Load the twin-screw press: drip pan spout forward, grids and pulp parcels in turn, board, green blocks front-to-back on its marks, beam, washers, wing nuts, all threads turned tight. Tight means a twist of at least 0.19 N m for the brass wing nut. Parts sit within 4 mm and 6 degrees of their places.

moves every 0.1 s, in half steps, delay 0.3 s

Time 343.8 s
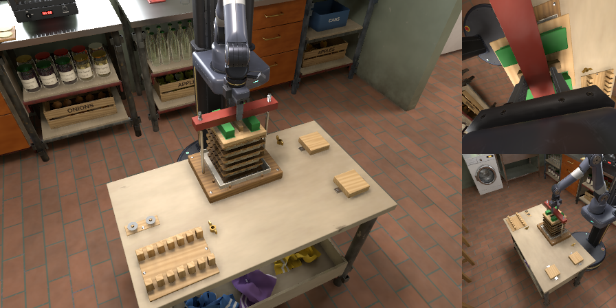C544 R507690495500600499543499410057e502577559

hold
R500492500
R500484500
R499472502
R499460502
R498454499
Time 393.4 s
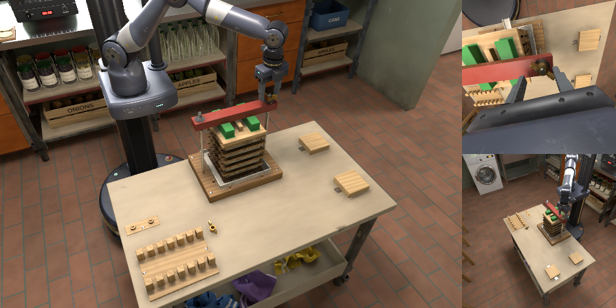C544 R537679503500600500580500560057e460596530

R461498540500468500500
R494498560500468500500
R535500550500466500500
R563500526500466500500
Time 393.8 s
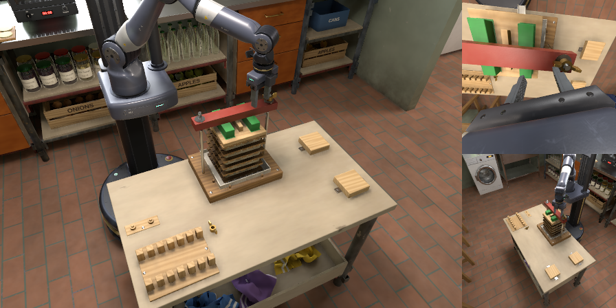C544 R528679502501600500563499577056e453590530

R564500487500468500500
R549498457500472500500
R527498460501482498500
hold
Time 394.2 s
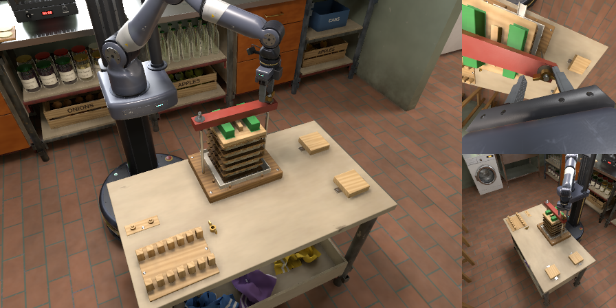C544 R538679507500600499542500591057e460596532

R497498498
hold
R496498502500502500480
R494498508500508500500
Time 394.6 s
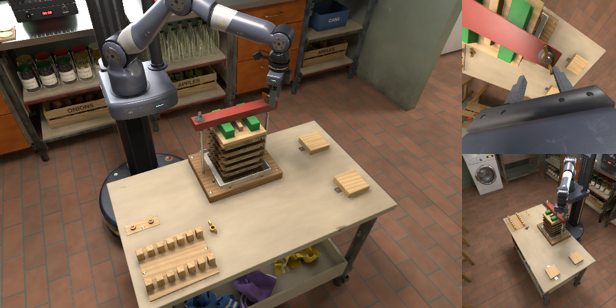C544 R542679502501600500534500594057e463600529

R491500516499516502500
R485500524499524502500
R483502530500532500500
R486504529498532499500
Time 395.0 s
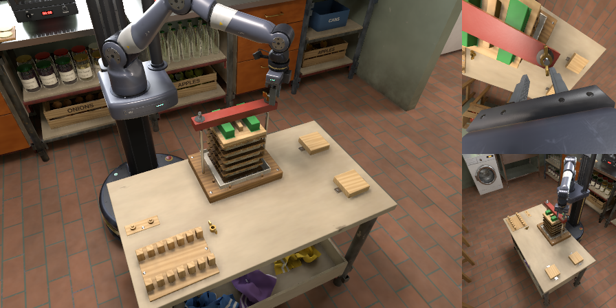C544 R541679504501600500540500592037e463599530

R487510525500530500500
R492514514500522500500
R495512504500516500500
R497508500
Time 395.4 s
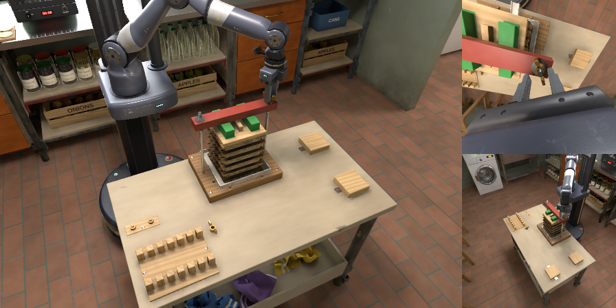C544 R538681509501600499560500580037e461596533

hold
hold
hold
R497498500500500500464
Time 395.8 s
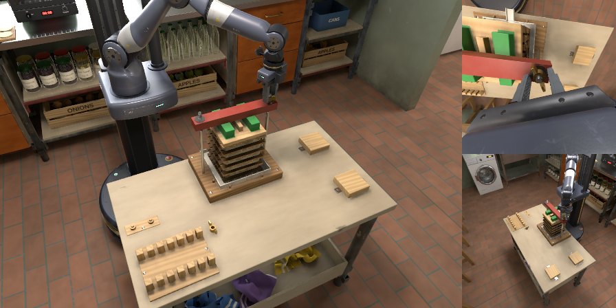C544 R538683510501600499566500575037e461596533

hold
hold
hold
hold
hold
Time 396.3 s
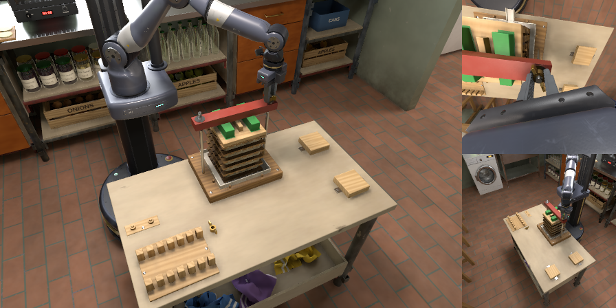C544 R538683510500600499566500575022e461596533

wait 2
R497498500501520498500
R497498500501542498500
R497498500500550500500
R499498502500550500500
R499498502500548500500
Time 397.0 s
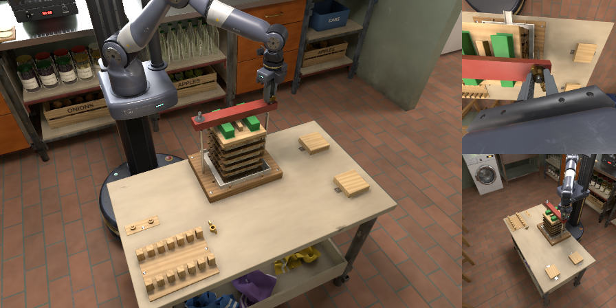C544 R538683510501600500580499560022e461596533

R499500502500548500500
R499498502500548500500
R499498502500550500500
R499498502501550498500
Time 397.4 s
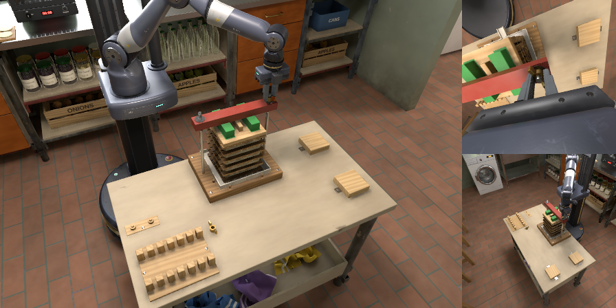C544 R538683510500600499595500532021e461596533

R499500502501546498500
R500498500500530500500
hold
hold
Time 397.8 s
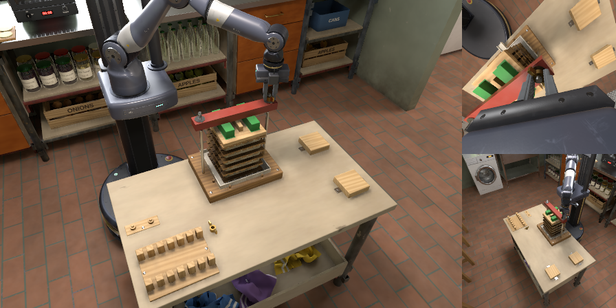C544 R538683510501600500600499497022e461596533

R500498500500510497500
R500498500500518497500
R500498500500514500500
R499498502500506500500
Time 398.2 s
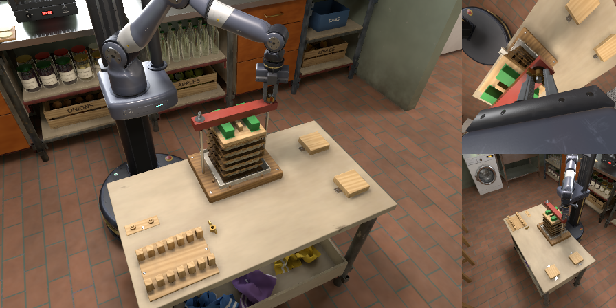C544 R538683510500600500599500489022e461596533

hold
hold
R500498500501510498500
R500498500501518498500
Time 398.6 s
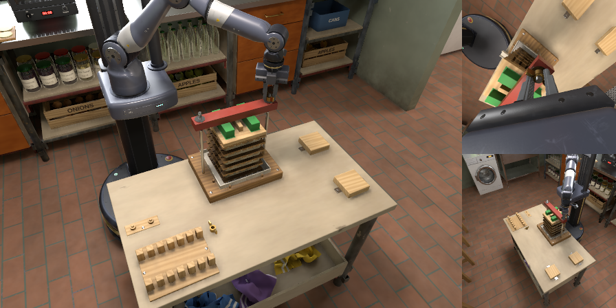C544 R538683510500600499599500483022e461596533

R500498500498514499500
hold
hold
R500498500500506497513
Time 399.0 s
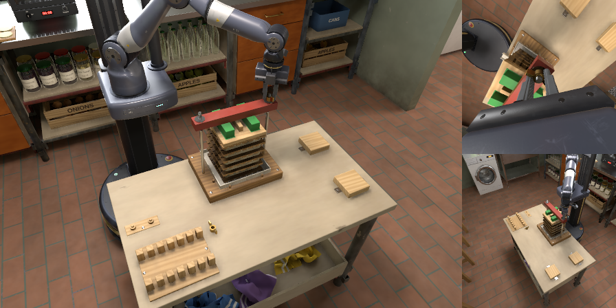C544 R538683510500600500597500477023e461596533

hold
hold
hold
R496498499500502500500
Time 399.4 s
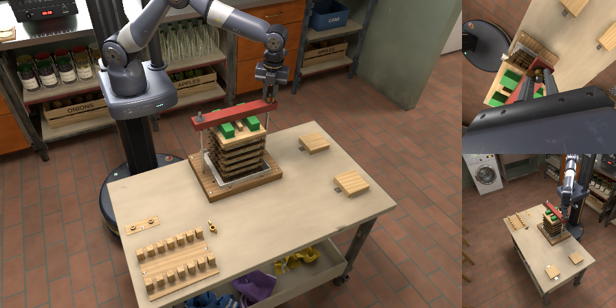C544 R538683510501600500597499476031e461596533

hold
hold
hold
R500492500500502500503
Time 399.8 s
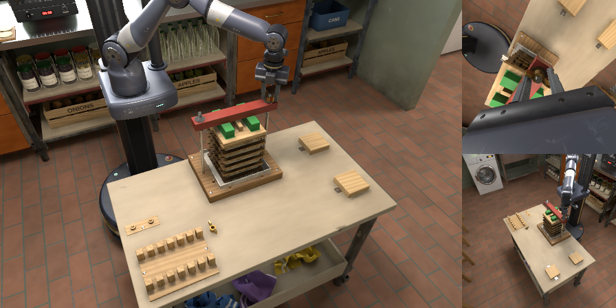C544 R538683510501600500597499475036e461596533

R501484498498506499500
R501472496
R499462492500500497500
R497462473500494497500
R497472453497490498500
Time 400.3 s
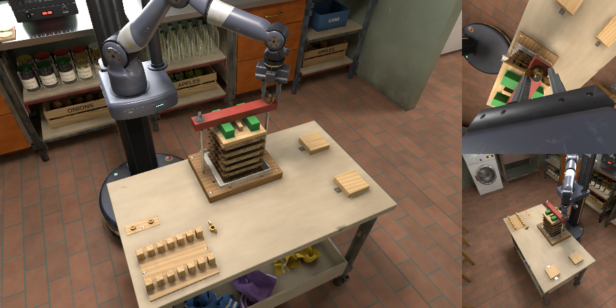C544 R539680509501600499596498472039e460595533

R494496431494486498500
R486522413494480501500
R478546405496476502500
R471564404498476503500
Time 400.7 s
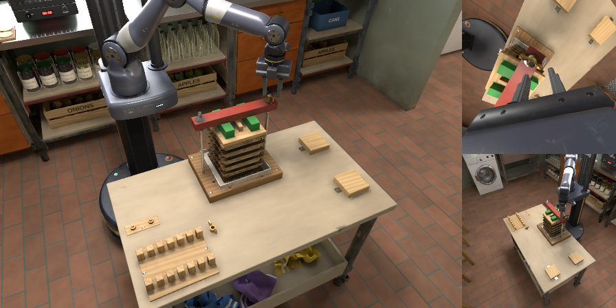C544 R538675500503600497598496479039e459595529

R464574410499476504500
R458576415501476506500
R453578419501476506500
R450580419502476504500
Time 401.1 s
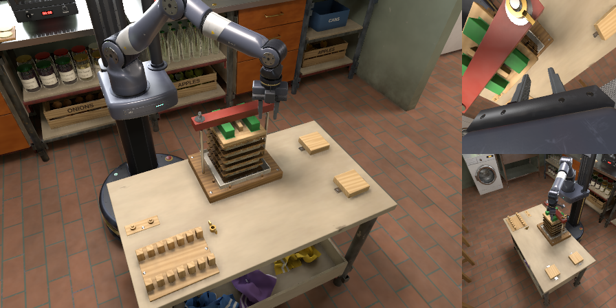C544 R533688479501600496600499497039e461602519

R446578421503478502500
R443574422502478501500
R439574424502478501500
R438572425503476500500
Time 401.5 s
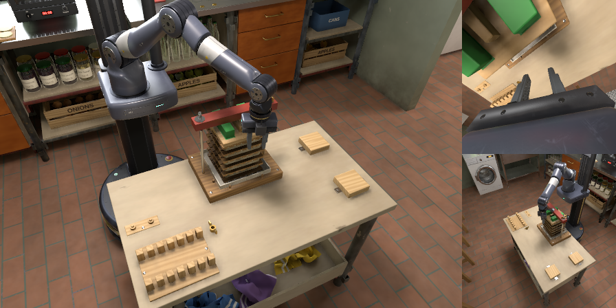C544 R522706460498600498599503515039e461612506

R435570426501476498500
R431570425501478498500
R430568429500478497500
R429570431500478497500
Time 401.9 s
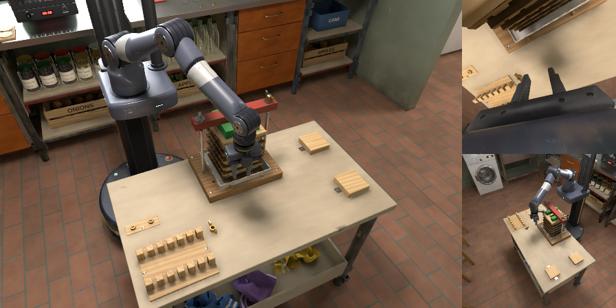C544 R507725441498600499594502535039e457622494

R434566442500482497500
R441564452500486497500
R456558465498490499500
R469556478498492499500
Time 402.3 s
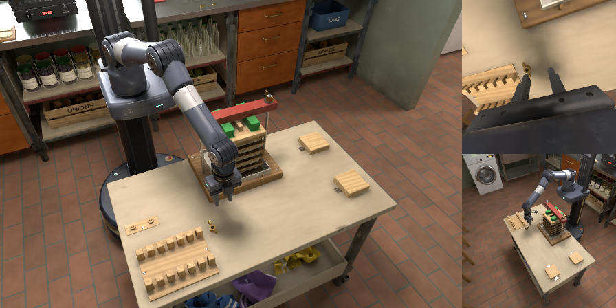C544 R494739428499600500588501547039e451632483

R484546488
R492534497
R499522502
R499512502
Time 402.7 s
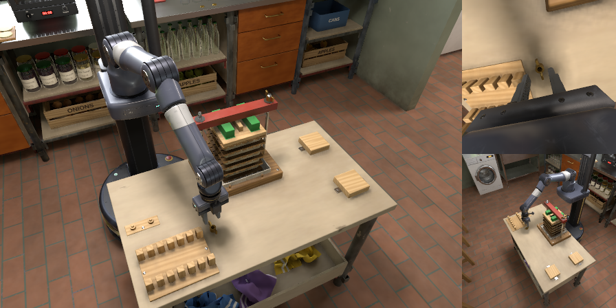C544 R487751422500600499585500553039e448642478

hold
R499500502
hold
hold
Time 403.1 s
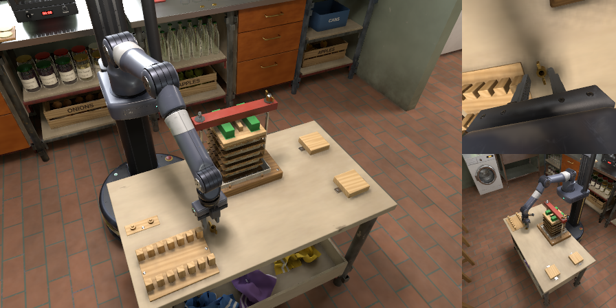C544 R487755422500600499585500553039e448644478

hold
R502500501
R504504498500498500500
R507510498500496500500
R507518498500496500500
R503524500
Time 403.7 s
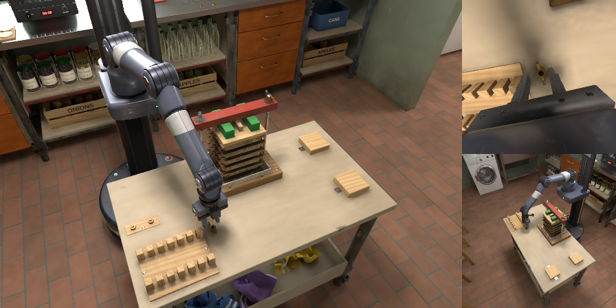C544 R488755422500600499585500553039e448646478

R500524500
R500518500
R499510502
R497504500
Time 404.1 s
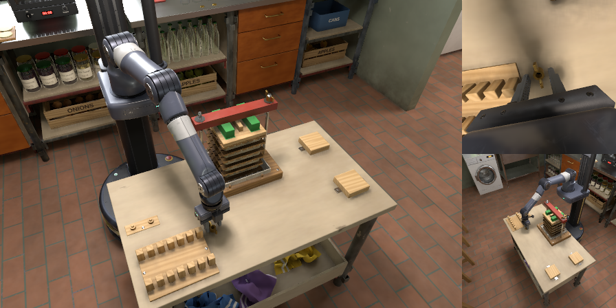C544 R489760422500600499584500555039e449651478

hold
hold
hold
R499498502500500500461
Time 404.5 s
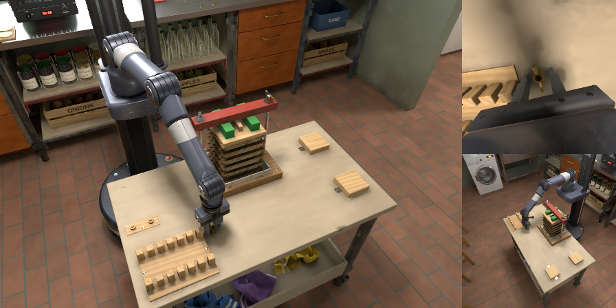C544 R489762422500600499584500555039e449653478

hold
hold
hold
hold
hold
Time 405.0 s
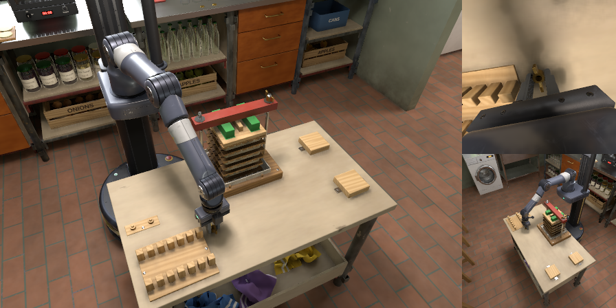C544 R489762422500600499584500555023e449653478

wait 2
R500494500
R500488500
R500476503
R498462506
R498442513500498503500
R496424522504498505500
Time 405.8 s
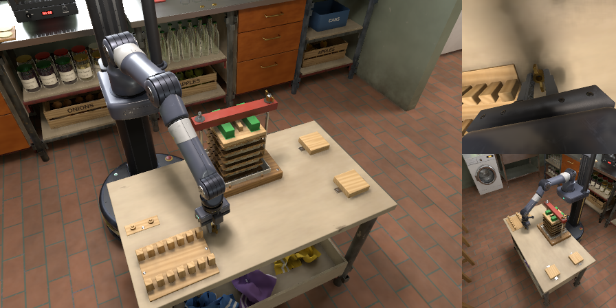C544 R489760422500600499584500554022e449651478

R496408536504500505500
R494398545502500507500
R493390554502500507500
R490388557502502507500
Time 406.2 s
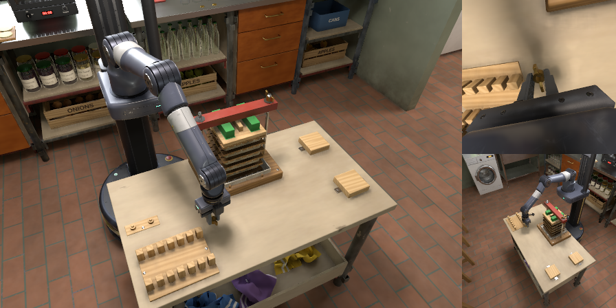C544 R489747425498600501583501555022e449635481

R489386559502504504500
R490386562502504501500
R487386562498506499500
R487390562498506499500
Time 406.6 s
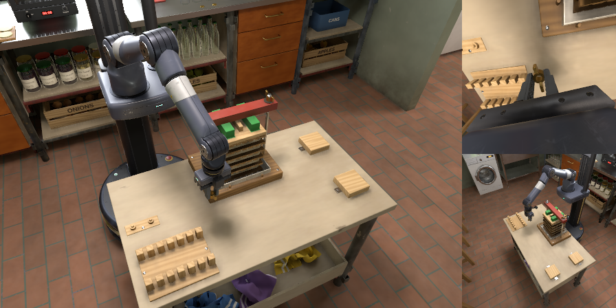C544 R487720438493600502584505554022e447613491

R485390561497506498500
R485392561496506495500
R483394567496506495500
R483400571496508495500
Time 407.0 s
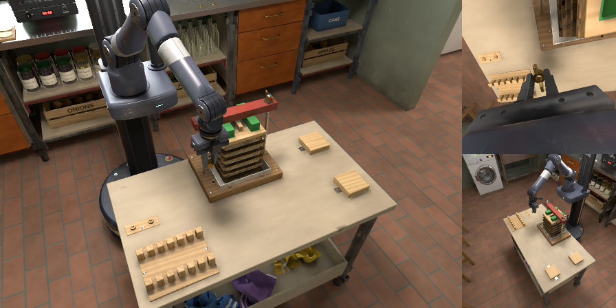C544 R485699450495600500586505551022e439592505

R479416579499506494500
R477440580502506497500
R476468570504506498500
R479492556
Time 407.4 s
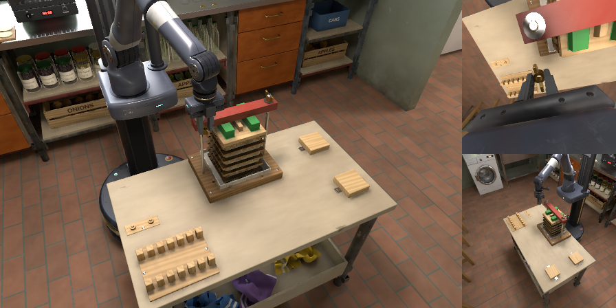C544 R482676465499600497589502546022e427578522

R484510538503502500500
R493518520
R497516508
R498510503
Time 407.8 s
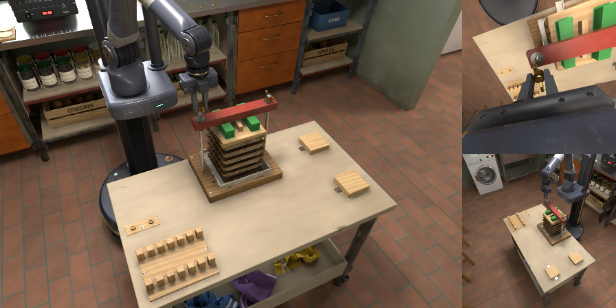C544 R477671479500600499590500543022e421573531

R497506500
R498502499
hold
hold
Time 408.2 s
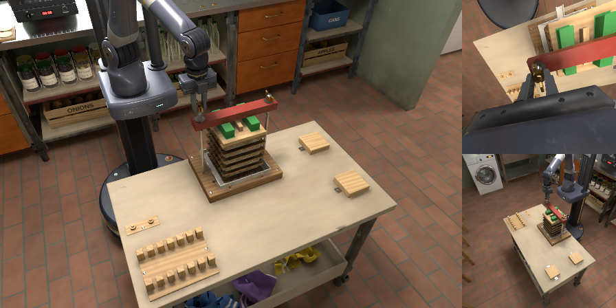C544 R477674481500600499590500543022e422573530

hold
R497500500
R498504499
R498508499
R498508499
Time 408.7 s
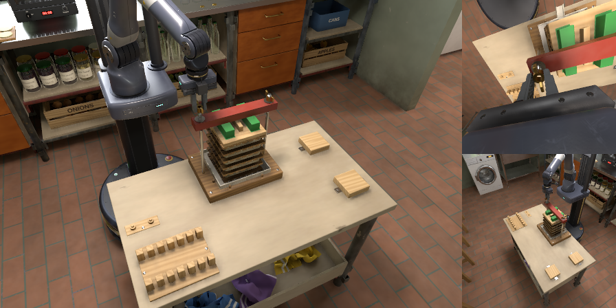C544 R477675481500600499590500543022e422573530

R497508500
R497508500
R497510500
R497510500
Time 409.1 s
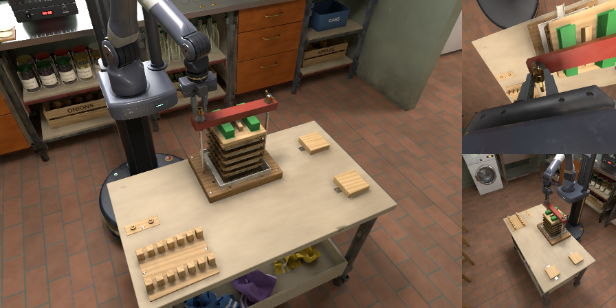C544 R477677481500600500590500543022e423574529

R499508502
R499508502
R497510500
R498510499
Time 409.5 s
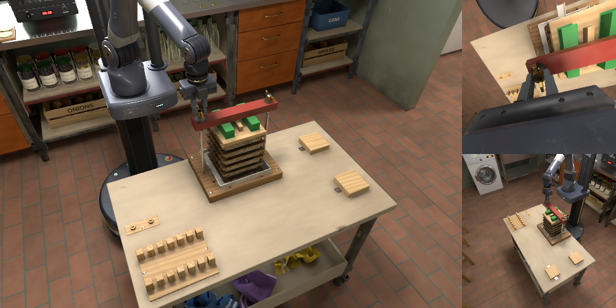C544 R477679481500600499590500543022e424574529

R498508499
R497498500
hold
hold
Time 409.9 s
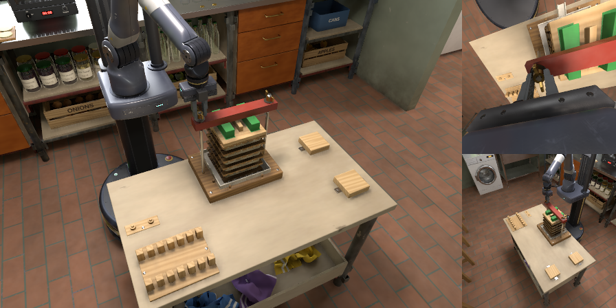C544 R477681481500600499590500543022e424575528

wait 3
R498498499500544500500
R498498499500588500500
R498498499498602499500
R498498499498604499500
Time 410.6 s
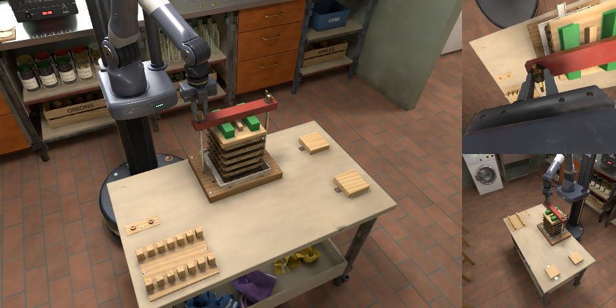C544 R477681481500600500592500539022e424575528

R498498499500604500500
R498498499500604500500
R498498499500604500500
R498498499500598500500
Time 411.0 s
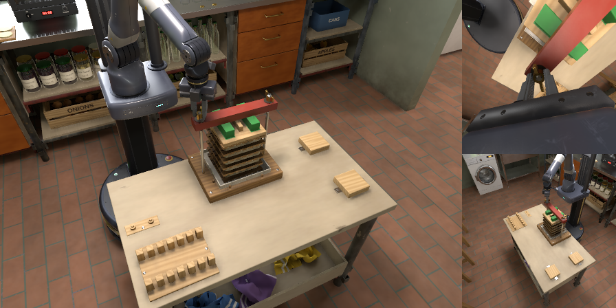C544 R477681481500600499593499464022e424575528

R498498499500560500500
R498498499500520500500
hold
hold
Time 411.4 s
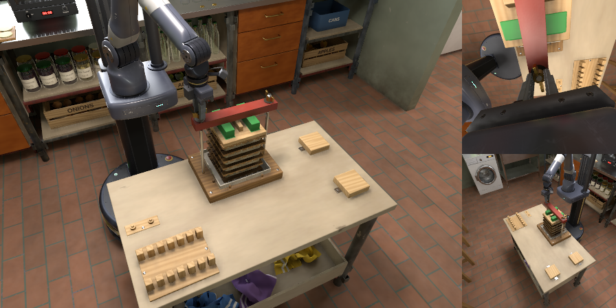C544 R477681481500600499546499411022e424575528

R498498499500500500534
hold
R497500500
hold
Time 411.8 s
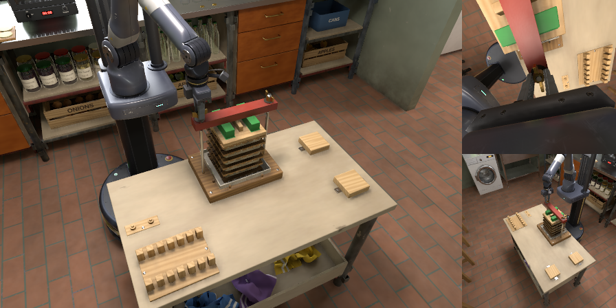C544 R477681481500600499542499409023e424575528

hold
hold
hold
hold
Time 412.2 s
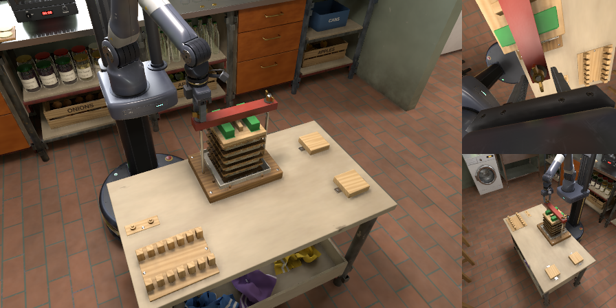C544 R477681481500600499542499409057e424575528

R498486503500498500500
R491474506500496500500
R460480511498486499500
R433494518500474500500
R443500538500468500500
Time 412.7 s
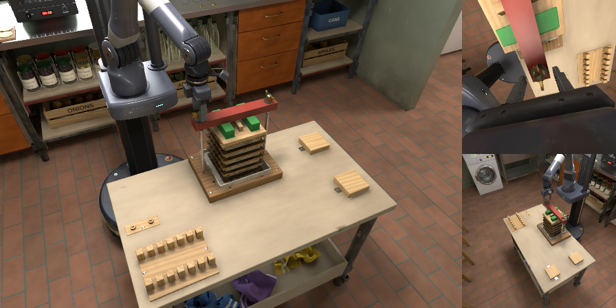C544 R476678481500600499544499410056e423574529

R473500557500466500500
R512500555502466501500
R545500530502468501500
R555500488500468500500
